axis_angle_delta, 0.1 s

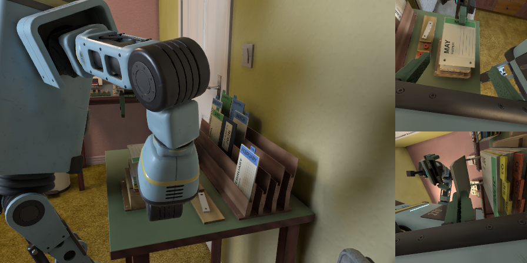R 173 -303 139, 43 90 8, 4 7 -100, 3. L 256 -144 225, -38 -64 -67, -86 51 0, 110. Base. Camera -246 -952 470, 64 70 -31, 74 -67 2

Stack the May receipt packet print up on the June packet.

right position: 0.1 -0.2 -0.3; gripper: 0.0
left position: 0.0 0.0 0.0; rotation: -0.59 0.04 0.81 0.1
base: 0.0 0.0 0.0
